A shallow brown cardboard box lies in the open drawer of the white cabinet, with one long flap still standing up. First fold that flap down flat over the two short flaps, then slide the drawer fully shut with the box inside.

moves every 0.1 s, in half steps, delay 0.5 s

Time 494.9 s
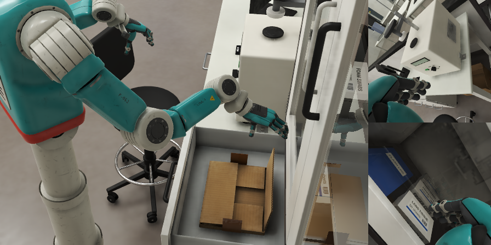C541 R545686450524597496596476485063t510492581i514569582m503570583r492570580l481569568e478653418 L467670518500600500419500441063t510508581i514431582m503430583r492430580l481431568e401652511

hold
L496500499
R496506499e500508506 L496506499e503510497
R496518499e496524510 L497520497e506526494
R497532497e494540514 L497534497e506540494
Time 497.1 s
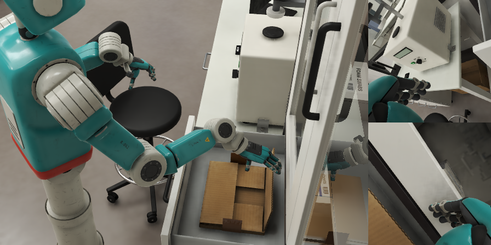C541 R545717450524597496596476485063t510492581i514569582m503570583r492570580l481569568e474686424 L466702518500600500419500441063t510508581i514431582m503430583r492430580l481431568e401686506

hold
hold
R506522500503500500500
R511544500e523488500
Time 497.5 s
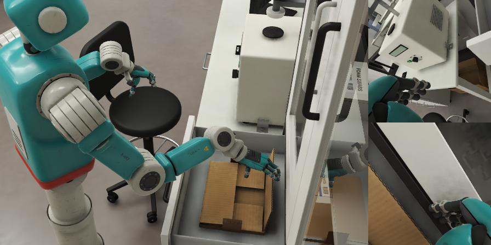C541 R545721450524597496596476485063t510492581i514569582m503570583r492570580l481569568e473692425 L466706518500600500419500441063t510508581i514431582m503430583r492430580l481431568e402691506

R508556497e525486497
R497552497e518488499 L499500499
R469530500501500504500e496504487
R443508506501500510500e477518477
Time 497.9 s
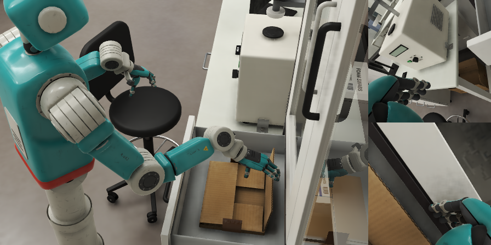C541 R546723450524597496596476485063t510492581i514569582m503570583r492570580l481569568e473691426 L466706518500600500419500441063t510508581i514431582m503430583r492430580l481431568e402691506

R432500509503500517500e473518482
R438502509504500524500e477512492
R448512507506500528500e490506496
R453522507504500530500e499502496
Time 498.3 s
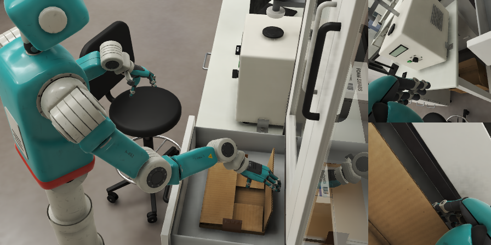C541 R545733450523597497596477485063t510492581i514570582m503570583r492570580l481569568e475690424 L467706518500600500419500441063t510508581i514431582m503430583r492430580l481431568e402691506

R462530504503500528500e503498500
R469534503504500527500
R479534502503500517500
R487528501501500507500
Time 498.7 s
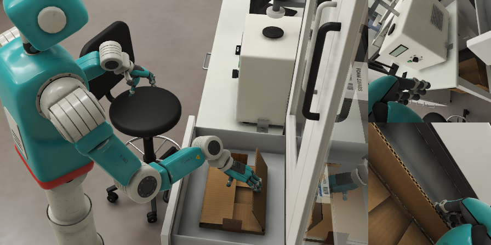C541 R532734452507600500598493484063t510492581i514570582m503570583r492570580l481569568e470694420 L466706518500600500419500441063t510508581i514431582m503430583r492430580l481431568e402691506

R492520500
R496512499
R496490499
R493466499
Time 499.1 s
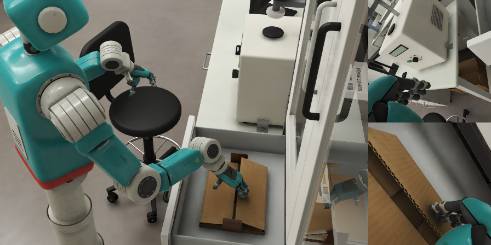C541 R525741453490599502598510484063t510492581i514570582m503570583r492570580l481569568e470694421 L466706518500600500419500441063t510508581i514431582m503430583r492430580l481431568e402691506

R487440499
R483426500
R486446500
R493478499
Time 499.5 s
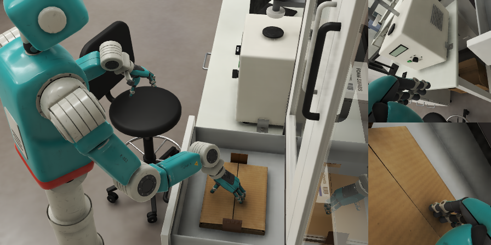C541 R524743454489599502598511484063t510492581i514570582m503570583r492570580l481569568e470694421 L466706518500600500419500441063t510508581i514431582m503430583r492430580l481431568e402691506

hold
hold
hold
R486480514500494503500
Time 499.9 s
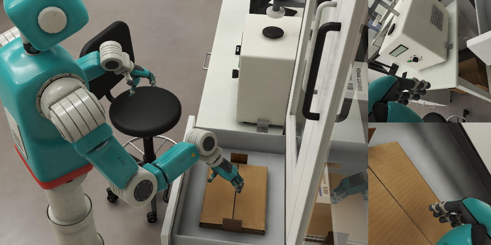C541 R522731454489599502598511484063t510492581i514570582m503570583r492570580l481569568e468695419 L466706518500600500419500441063t510508581i514431582m503430583r492430580l481431568e402691506

R470460530501486507500
R451448538501478510500e503498508
R431446536501474513500
R412460520499468513500
R398478503497466511500e472512475
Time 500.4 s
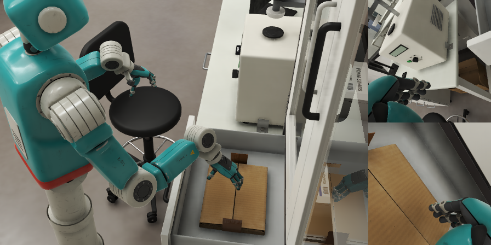C541 R522730454489599502598511485063t510492581i514570582m503570583r492570580l481569568e468695419 L466706518500600500419500441063t510508581i514431582m503430583r492430580l481431568e402691506

R391490491497464511500
R390496486499464510500
R390498486499466510500
R392504486499468510500
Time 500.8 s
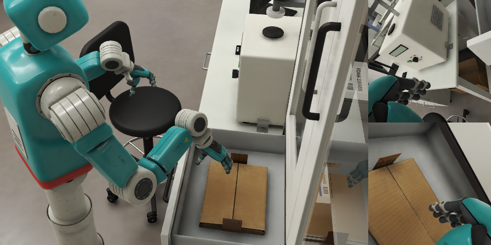C541 R510720461481598500598519501063t510492581i514570582m503570583r492570580l481569568e466696419 L466706518500600500419500441063t510508581i514431582m503430583r492430580l481431568e402691506

R417530490499474507500
R449558492499484504500
R487562493500492503500
R516548493
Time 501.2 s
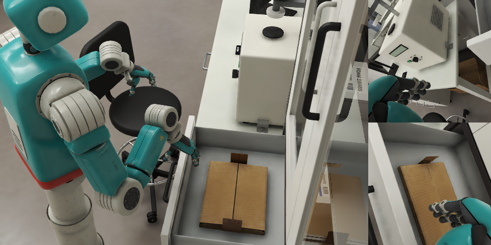C541 R488718460475597493593526526063t510492581i514570582m503570583r492570580l481569568e457698411 L466706518500600500419500441063t510508581i514431582m503430583r492430580l481431568e402691506

R535526493
R551510491501504496500
R568504488503508489500
R586504487504514482500
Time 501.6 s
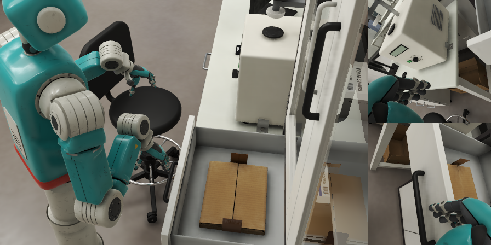C541 R473726458473595487587530540063t510492581i514570582m503570583r492570580l481569568e451698405 L466706518500600500419500441063t510508581i514431582m503430583r492430580l481431568e402691506

R599504485504518479500
R603504484506518477500r499502499l498503498
R602506483507518476500
R600506484507518476500r498502499l497504498
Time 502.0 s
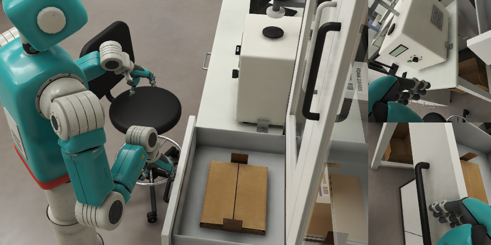C541 R481731457474596488587529539063t510492581i514570582m503570583r492569581l483567568e455697404 L466706518500600500419500441063t510508581i514431582m503430583r492430580l481431568e402691506

R600506484506516477500r498503499
R600506484506516477500l497505497
R600506484506518477500
R599506485506518477500r499503499l497504497
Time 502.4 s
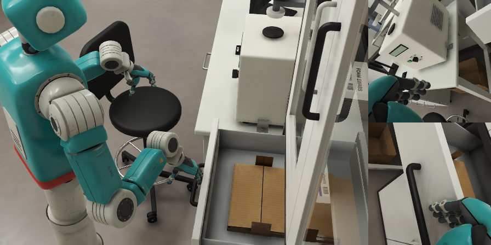C541 R501733455487599494595514529063t510492581i514570582m503570583r492569580l483567569e461696405 L466706518500600500419500441063t510508581i514431582m503430583r492430580l481431568e402691506

R589506487507516479500r499503499
R576504488506512483500
R555502490503508489500l500502499
R538500490r499504500l501500500
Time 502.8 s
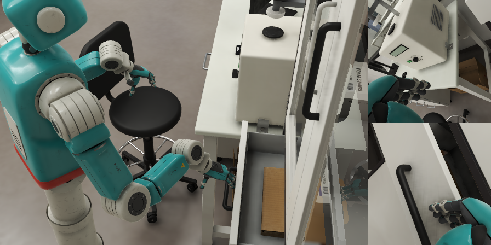C541 R523734452503600499598497517063t510492581i514570582m503570583r492569580l482568568e469694410 L466706518500600500419500441063t510508581i514431582m503430583r492430580l481431568e402691506

R530498493
R527498493m500502500
R514498494m500501500r500501499
R503498497r501498500
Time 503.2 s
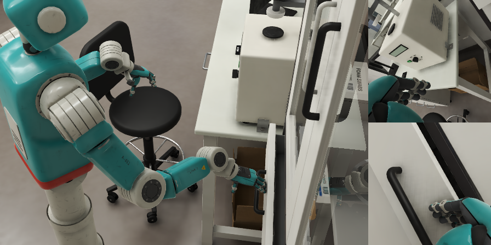C541 R541736450517599501598483507063t510492581i514570582m503569583r491570580l480569567e476691417 L466706518500600500419500441063t510508581i514431582m503430583r492430580l481431568e402691506

Rr501499499
hold
Rr500499500
hold
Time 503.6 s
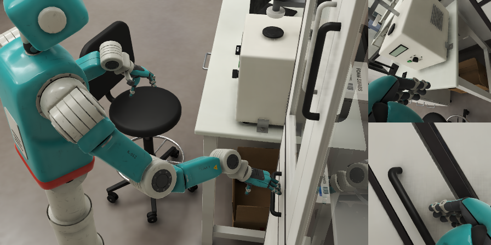C541 R548736449518598501598482506063t510492581i514570582m503570583r491572581l481569567e480688420 L466706518500600500419500441063t510508581i514431582m503430583r492430580l481431568e402691506

hold
hold
R496496499
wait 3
R472494500
R446488503
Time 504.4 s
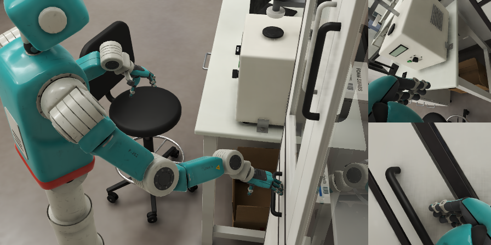C541 R548736449518598501598482506063t510492581i514570582m503570583r492570580l481569567e480688420 L466706518500600500419500441063t510508581i514431582m503430583r492430580l481431568e402691506

R422480502e452528455
R410478503
R415480503
R435484503
R463490500
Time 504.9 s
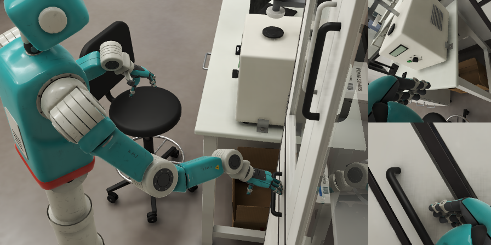C541 R545735449518598501598482506063t510492581i514570582m503570583r492570580l481569567e476691417 L467706518500600500419500441063t510508581i514431582m503430583r492430580l481431568e402691506

R486496500
hold
hold
hold
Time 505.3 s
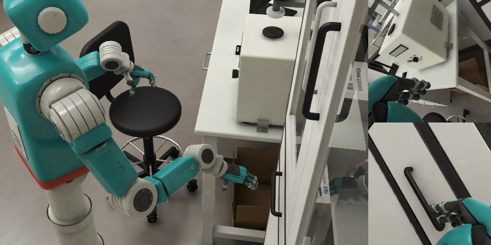C541 R528731450518598501598482506063t510492581i514570582m503570583r492570580l481569567e466695409 L466706518500600500419500441063t510508581i514431582m503430583r492430580l481431568e402691506

hold
hold
hold
hold
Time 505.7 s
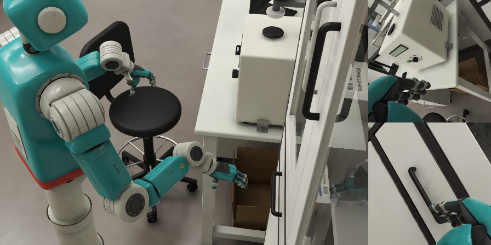C541 R525730450518598501598482506063t510492581i514570582m503570583r492570580l481569567e465695408 L466706518500600500419500441063t510508581i514431582m503430583r492430580l481431568e402691506

hold
hold
hold
hold
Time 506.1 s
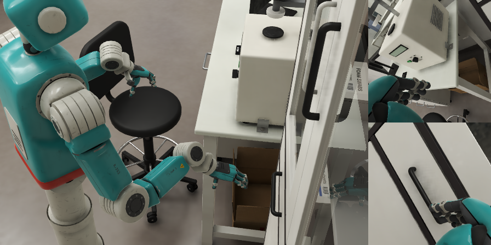C541 R525730450518598501598482506063t510492581i514570582m503570583r492570580l481569567e465695408 L466706518500600500419500441063t510508581i514431582m503430583r492430580l481431568e402691506

hold
hold
hold
hold
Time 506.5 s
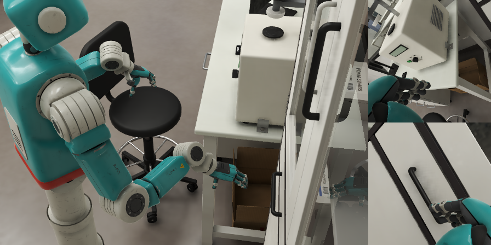C541 R525730450518598501598482506063t510492581i514570582m503570583r492570580l481569567e465695408 L466706518500600500419500441063t510508581i514431582m503430583r492430580l481431568e402691506

done
